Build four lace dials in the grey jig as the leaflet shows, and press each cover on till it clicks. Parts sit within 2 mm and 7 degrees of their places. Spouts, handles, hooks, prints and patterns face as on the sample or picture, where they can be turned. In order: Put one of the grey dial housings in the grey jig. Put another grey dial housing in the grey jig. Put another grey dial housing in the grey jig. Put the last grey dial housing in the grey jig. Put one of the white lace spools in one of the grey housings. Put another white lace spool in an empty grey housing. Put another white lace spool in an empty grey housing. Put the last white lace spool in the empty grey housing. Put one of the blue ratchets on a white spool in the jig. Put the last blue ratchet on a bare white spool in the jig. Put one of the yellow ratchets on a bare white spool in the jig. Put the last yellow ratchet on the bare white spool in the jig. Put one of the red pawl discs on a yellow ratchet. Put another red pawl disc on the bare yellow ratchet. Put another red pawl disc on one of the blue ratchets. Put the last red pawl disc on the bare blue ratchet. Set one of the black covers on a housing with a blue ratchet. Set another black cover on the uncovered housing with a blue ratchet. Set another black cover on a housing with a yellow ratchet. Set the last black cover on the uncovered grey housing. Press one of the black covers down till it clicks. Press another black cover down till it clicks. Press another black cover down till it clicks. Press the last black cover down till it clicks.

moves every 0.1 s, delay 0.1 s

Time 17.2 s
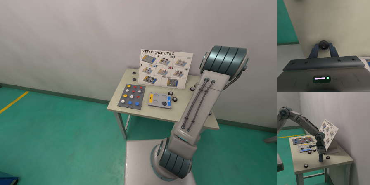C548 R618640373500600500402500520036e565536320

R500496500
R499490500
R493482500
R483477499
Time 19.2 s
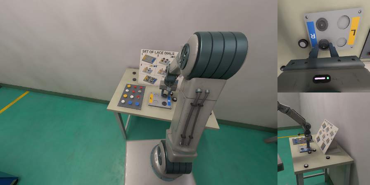C548 R551635370500600500402500520036e538522303

hold
hold
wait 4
R500503500
R500505500
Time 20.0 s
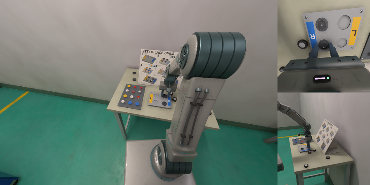C548 R551635370500600500402500520036e538522304

R500506500
R500505500
R500504500
hold
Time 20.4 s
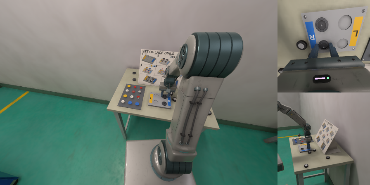C548 R551637370500600500402500520036e538522305

R500502500
hold
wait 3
R500502500500500499514
hold
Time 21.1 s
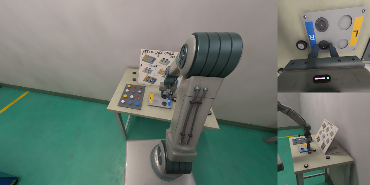C548 R551637370500600500402500520050e538522305

R498502500500500500500
hold
R499500500
R498494500
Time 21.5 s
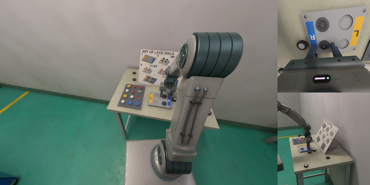C548 R551637370500600500402500520050e538522305

R494488503500497500500
R488483507500493500500
R480485512500489500500
R472489517500485500500
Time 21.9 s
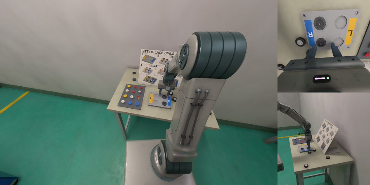C548 R546632373500600500401500511050e537522303

R467495519500481500500
R466499520500480500500
R466500520500481500500
R466500520500481500500
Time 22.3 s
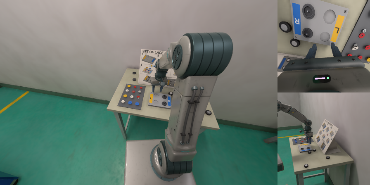C548 R533630381500600500401500484050e534524308

R465500520500481500500
R466500520500481500500
R466500520500481500500
R466501520500480500500
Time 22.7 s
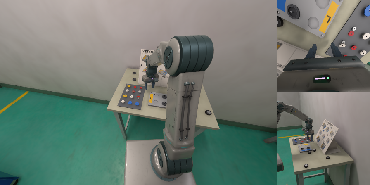C548 R519630389501600500410500457050e530527315

R466501520500480500500
R466500520500481501500
R466500520500481501500
R466501520500481500500
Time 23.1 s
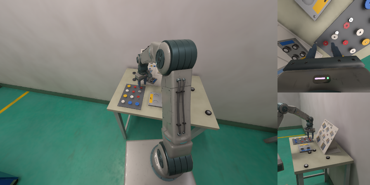C548 R505630398500600499425500433050e526533323

R466501520501481500500
R467500521501481500500
R471500524500481500500
R476501530500480500500
